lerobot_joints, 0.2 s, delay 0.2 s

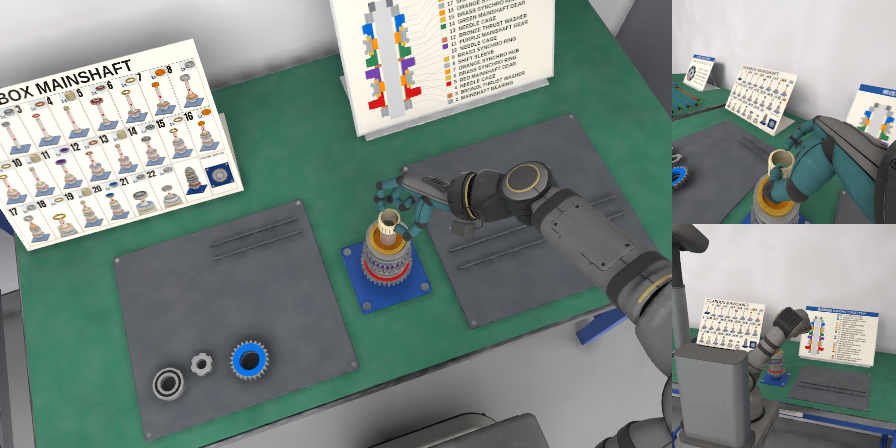R joints 83 35 74 112 30 41 -42, 480 19 211, -11 64 -76, 96 26 8, 17, tips 14 18 91, 15 58 92, 5 38 53. Torso joints 507. Base. Camera 151 165 983, 41 -9 -91, -31 -95 -5
{"j1.pos": 83.2, "j2.pos": 34.8, "j3.pos": 74.1, "j4.pos": 111.6, "j5.pos": 30.3, "j6.pos": 40.6, "j7.pos": -41.7, "grip.pos": 21, "thumb_x.pos": 13.9, "thumb_y.pos": 18.4, "thumb_z.pos": 90.9, "index_x.pos": 14.6, "index_y.pos": 58.3, "index_z.pos": 92.5, "middle_x.pos": 5.2, "middle_y.pos": 38.1, "middle_z.pos": 52.8, "t1.pos": 507.4, "forward.pos": 0.0, "left.pos": 0.0, "turn_left.pos": 0.0}

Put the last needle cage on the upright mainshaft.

{"j1.pos": 80.5, "j2.pos": 39.6, "j3.pos": 70.5, "j4.pos": 113.6, "j5.pos": 28.9, "j6.pos": 36.1, "j7.pos": -45.3, "grip.pos": 3, "thumb_x.pos": 13.6, "thumb_y.pos": 21.7, "thumb_z.pos": 89.4, "index_x.pos": 15.4, "index_y.pos": 52.2, "index_z.pos": 90.4, "middle_x.pos": 5.2, "middle_y.pos": 38.1, "middle_z.pos": 52.7, "t1.pos": 507.5, "forward.pos": 0.0, "left.pos": 0.0, "turn_left.pos": 0.0}
